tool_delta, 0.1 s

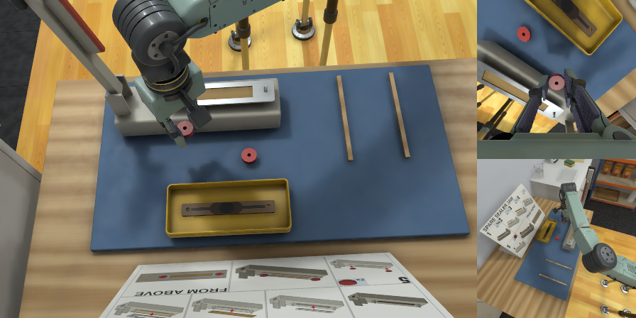R -128 671 366, 0 100 0, -78 0 -62, 26. Camera 1580, -5 91 41, 100 6 0

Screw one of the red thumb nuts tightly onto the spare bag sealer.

R466498484500500460493
